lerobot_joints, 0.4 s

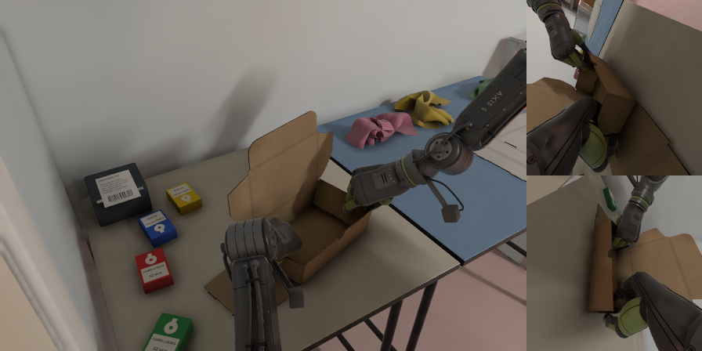R joints 121 10 -146 108 11 -23 89, 521 -13 47, 47 -12 -88, 36 93 7, 14, tips 15 27 124, 16 68 125, 7 44 66, -10 42 59, -22 41 53. L joints 33 38 -25 100 65 -71 -63, 535 200 5, 45 8 -89, -14 99 1, 0, tips 10 -33 109, 20 -46 105, 7 -46 63, -10 -44 55, -22 -42 51. Torso joints 285. Base. Camera 71 495 616, 69 -42 -59, -54 -84 -3
{"right_j1.pos": 121.3, "right_j2.pos": 9.7, "right_j3.pos": -146.4, "right_j4.pos": 107.8, "right_j5.pos": 10.7, "right_j6.pos": -22.9, "right_j7.pos": 89.3, "right_grip.pos": 14, "right_thumb_x.pos": 15.0, "right_thumb_y.pos": 27.1, "right_thumb_z.pos": 123.8, "right_index_x.pos": 15.9, "right_index_y.pos": 67.6, "right_index_z.pos": 125.3, "right_middle_x.pos": 6.8, "right_middle_y.pos": 44.2, "right_middle_z.pos": 65.6, "right_ring_x.pos": -10.0, "right_ring_y.pos": 41.5, "right_ring_z.pos": 58.5, "right_little_x.pos": -21.6, "right_little_y.pos": 40.7, "right_little_z.pos": 52.8, "left_j1.pos": 33.0, "left_j2.pos": 38.0, "left_j3.pos": -25.4, "left_j4.pos": 99.8, "left_j5.pos": 65.0, "left_j6.pos": -70.9, "left_j7.pos": -62.5, "left_grip.pos": 0, "left_thumb_x.pos": 10.4, "left_thumb_y.pos": -32.9, "left_thumb_z.pos": 108.8, "left_index_x.pos": 20.2, "left_index_y.pos": -46.0, "left_index_z.pos": 105.1, "left_middle_x.pos": 6.6, "left_middle_y.pos": -46.1, "left_middle_z.pos": 63.1, "left_ring_x.pos": -10.1, "left_ring_y.pos": -43.6, "left_ring_z.pos": 54.8, "left_little_x.pos": -22.0, "left_little_y.pos": -41.6, "left_little_z.pos": 50.5, "t1.pos": 285.5, "forward.pos": 0.0, "left.pos": 0.0, "turn_left.pos": 0.0}

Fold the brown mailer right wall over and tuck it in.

{"right_j1.pos": 122.7, "right_j2.pos": 5.2, "right_j3.pos": -144.4, "right_j4.pos": 108.9, "right_j5.pos": 31.3, "right_j6.pos": -32.2, "right_j7.pos": 86.2, "right_grip.pos": 28, "right_thumb_x.pos": 15.1, "right_thumb_y.pos": 19.1, "right_thumb_z.pos": 124.4, "right_index_x.pos": 14.7, "right_index_y.pos": 80.5, "right_index_z.pos": 124.6, "right_middle_x.pos": 5.8, "right_middle_y.pos": 44.0, "right_middle_z.pos": 73.3, "right_ring_x.pos": -10.0, "right_ring_y.pos": 40.2, "right_ring_z.pos": 65.0, "right_little_x.pos": -21.7, "right_little_y.pos": 39.9, "right_little_z.pos": 57.9, "left_j1.pos": 32.9, "left_j2.pos": 37.7, "left_j3.pos": -25.6, "left_j4.pos": 99.1, "left_j5.pos": 65.5, "left_j6.pos": -71.0, "left_j7.pos": -62.9, "left_grip.pos": 0, "left_thumb_x.pos": 18.2, "left_thumb_y.pos": -55.2, "left_thumb_z.pos": 94.0, "left_index_x.pos": 23.2, "left_index_y.pos": -34.3, "left_index_z.pos": 96.1, "left_middle_x.pos": 6.4, "left_middle_y.pos": -45.0, "left_middle_z.pos": 62.9, "left_ring_x.pos": -10.2, "left_ring_y.pos": -43.3, "left_ring_z.pos": 55.3, "left_little_x.pos": -21.3, "left_little_y.pos": -40.8, "left_little_z.pos": 51.1, "t1.pos": 284.8, "forward.pos": -0.1, "left.pos": -0.2, "turn_left.pos": 0.0}
